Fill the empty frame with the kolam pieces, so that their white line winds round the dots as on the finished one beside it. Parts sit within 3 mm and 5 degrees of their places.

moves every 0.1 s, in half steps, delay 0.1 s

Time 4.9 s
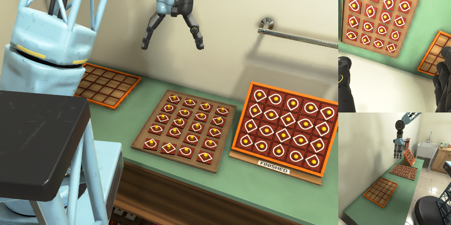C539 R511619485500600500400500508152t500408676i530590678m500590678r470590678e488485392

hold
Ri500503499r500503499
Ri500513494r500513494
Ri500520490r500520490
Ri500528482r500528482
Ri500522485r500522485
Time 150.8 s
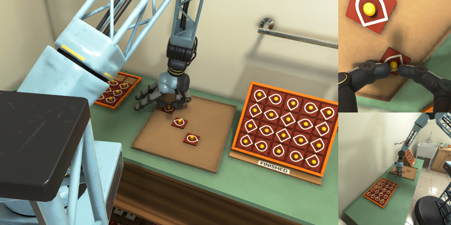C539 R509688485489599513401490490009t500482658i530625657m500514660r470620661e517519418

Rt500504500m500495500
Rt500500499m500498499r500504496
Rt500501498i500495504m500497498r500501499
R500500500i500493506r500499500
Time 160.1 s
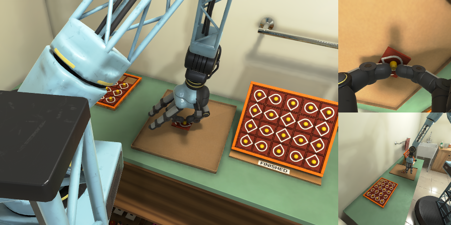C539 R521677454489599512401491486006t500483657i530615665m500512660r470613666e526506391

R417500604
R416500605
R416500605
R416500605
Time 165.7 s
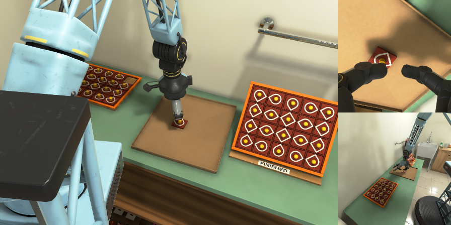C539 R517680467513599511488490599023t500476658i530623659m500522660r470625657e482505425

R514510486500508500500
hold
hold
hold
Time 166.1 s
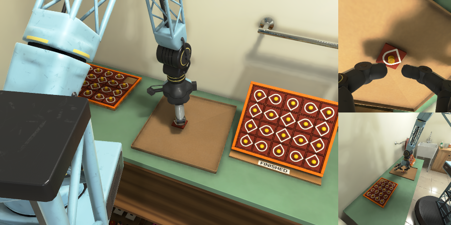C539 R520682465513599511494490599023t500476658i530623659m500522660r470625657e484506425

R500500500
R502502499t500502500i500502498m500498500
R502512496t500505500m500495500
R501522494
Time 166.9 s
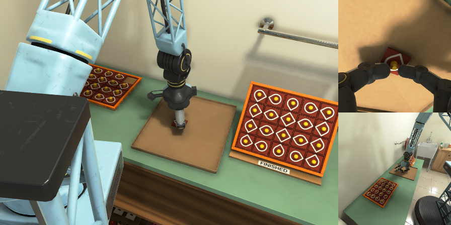C539 R520687464513599510493491599011t500481658i530622660m500515660r470625657e487509428

Rt500504500m500495500
Rt500504500m500501500
Rt500500499m500498499
R500500500t500500499i500499500m500497498r500497503
R500498500t500501499i500498502m500495498r500495505
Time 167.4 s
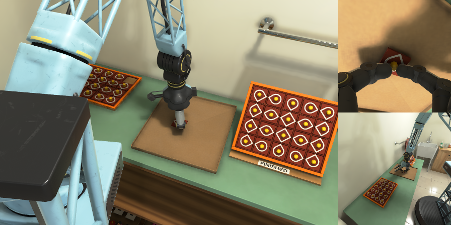C539 R520688464513599510493491599006t500483658i530622660m500513660r470625657e487510428

R500492500i500497502r500494505
R500482500i500499500m500497499r500495504
R498472501
R494470508500494500500i500502498
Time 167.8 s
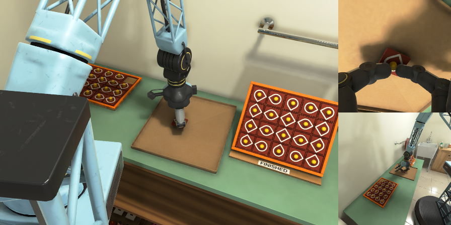C539 R520685464513599510493491599005t500483658i530614666m500511660r470615665e487508427

R486472517499486498500
R474470534499476498500r500503498
R461468550500466500500
R447478567500456500500
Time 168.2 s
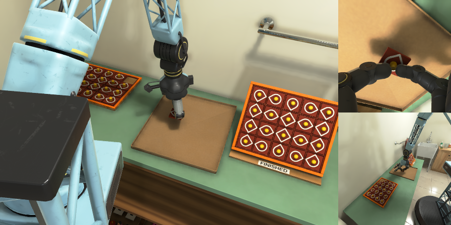C539 R516678469512599511479491597005t500483658i530611668m500511660r470615665e483504424

R438490579500448500500
R433498586500444500500e494514515
R435498585501442502500e501516517
R434498583501442502500e508520519
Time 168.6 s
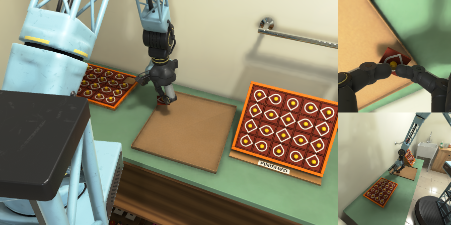C539 R502676486507599515443492582005t500483658i530611668m500511660r470617664e480505425

R433500586501444502500e514524520
R433502586501444502500e518530522
R435500585501442502500e521534522
R435498585501442502500e520536525
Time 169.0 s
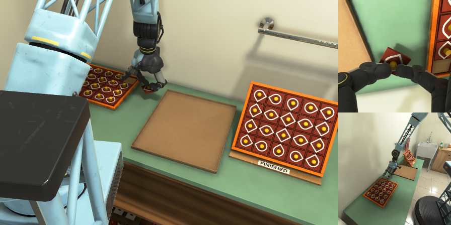C539 R487676504499599516414491550005t500483658i530611668m500511660r470617664e481510430

R436502583501444502500e521542529
R438508579501448502500e520548533
R443516573501452502500e518554534
R455522558503462500500e514552533
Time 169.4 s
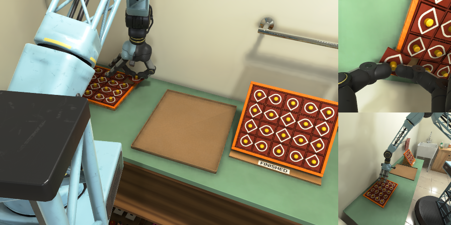C539 R473677522493599514401491512005t500483658i530611668m500511660r470617664e484519437

R467526542503472500500
R480522527501482502500
R490516513501492502500
R495508504
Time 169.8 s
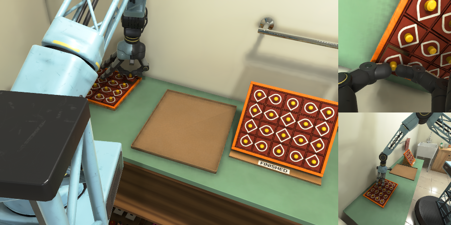C539 R467682530490599512401491492005t500483658i530611668m500511660r470617664e487529443

hold
R500500500
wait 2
R502504499500498500500
R502508499
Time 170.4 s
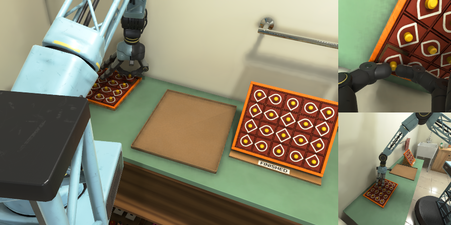C539 R467683531490599513401490492005t500483658i530611668m500511660r470617664e487530444

R502512499
R502512499
R500512500
R500508500
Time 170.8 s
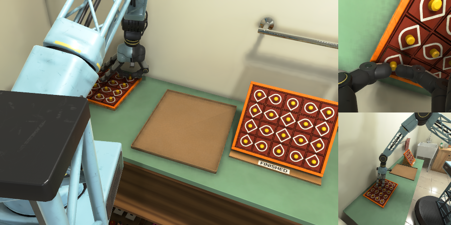C539 R467685530489599513401490491005t500483658i530611668m500511660r470617664e487532445

R500504500
hold
R500502500
hold
Rt500501499i500504497m500498499
Ri500502499m500499500
R500500500t500499500i500501500m500501500
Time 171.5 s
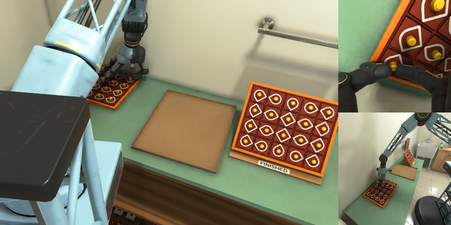C539 R467686530489599513401491491006t500483658i530611668m500512660r470617664e487532445

R500498500
R500494500t500498500m500502500
R500484500t500497500i500503498m500504500r500502499
R499470498t500494500i500508494m500507500r500505496
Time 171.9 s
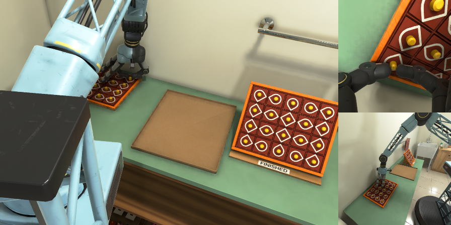C539 R467686530489599513401490491008t500482658i530611668m500513660r470617664e487532445

R498450491t500492500i500511491m500510500r500506495
R499432480t500489501i500509492m500511500r500505495
R498418460t500488500i500505495m500512500r500504496
R493412441t500488502i500505496m500512500r500503497
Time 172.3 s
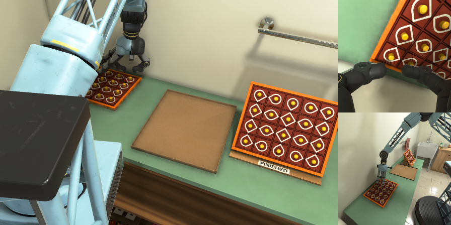C539 R467674527490599513401491491027t500473658i530619662m500524660r470621660e487524440

R489414421t500490503i500503497m500510501r500503497
R491420407t500494501
R491428401i500505496
R490438400i500507494r500503497
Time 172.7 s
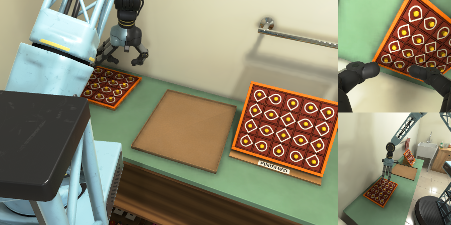C539 R465656510490598514401491491048t500463660i530617663m500534661r470619662e486506424

R490452410r500503497
R492466421r500503497
R494480443r500507494
R496488464
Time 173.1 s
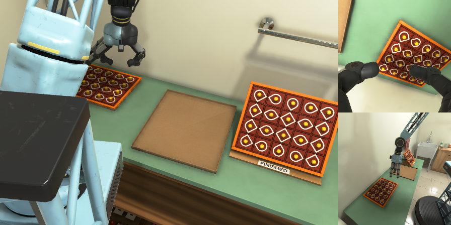C539 R463646491490598514401491491049t500462659i530624657m500535661r470617663e484492408

R499494483
Rr500503497
hold
hold
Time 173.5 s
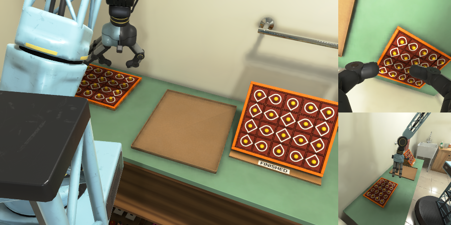C539 R463645488490599513401491491049t500462659i530625657m500535661r470624657e483489404

hold
hold
hold
hold
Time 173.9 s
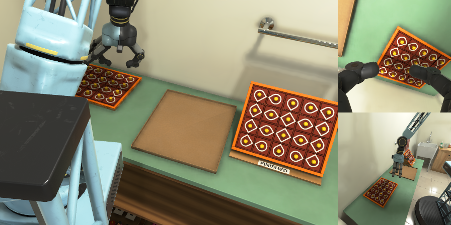C539 R463645488489599513401491491049t500462659i530625657m500535661r470625657e483490404

hold
hold
hold
hold
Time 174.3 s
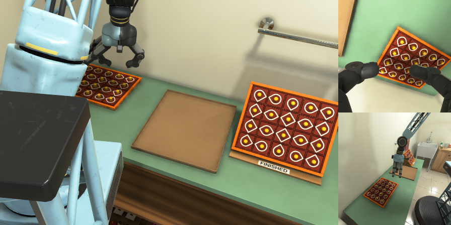C539 R463645488489599513401490491049t500462659i530625657m500535661r470625657e483490404

done
